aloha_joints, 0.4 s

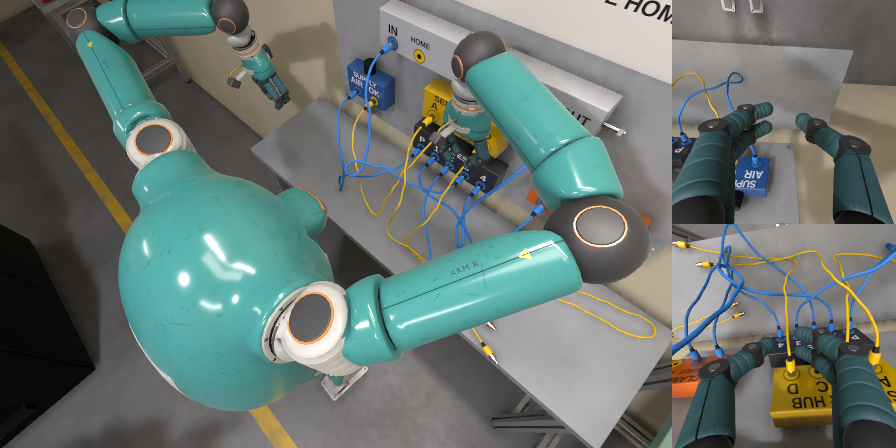R joints 111 61 -79 101 106 -90 -20, 464 -144 1081, 7 -2 -100, 9 100 -1, 22, tips 0 -19 145, 12 19 146, -12 19 146. L joints 100 105 -75 132 106 -83 -40, 341 328 1058, 13 0 -99, 0 100 0, 25, tips 0 22 145, 12 -20 146, -12 -21 146. Torso joints 474. Base. Camera 11 -368 1675, 26 44 -86, 72 -68 -13
[1.751, 1.829, -1.313, 2.308, 1.843, -1.453, -0.700, 0.20, 0.000, 0.022, 0.145, 0.012, -0.020, 0.146, -0.012, -0.021, 0.146, 1.943, 1.057, -1.385, 1.768, 1.842, -1.572, -0.358, 0.17, 0.000, -0.019, 0.145, 0.012, 0.019, 0.146, -0.012, 0.019, 0.146, 0.474, 0.000, 0.000, 0.000]

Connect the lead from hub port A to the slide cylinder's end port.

[1.751, 1.828, -1.314, 2.308, 1.842, -1.453, -0.700, 0.20, 0.000, 0.021, 0.145, 0.012, -0.020, 0.146, -0.012, -0.021, 0.146, 1.941, 1.231, -1.385, 2.065, 1.877, -1.537, 0.068, 0.19, 0.000, -0.021, 0.145, 0.012, 0.020, 0.146, -0.012, 0.020, 0.146, 0.474, 0.000, 0.000, 0.000]
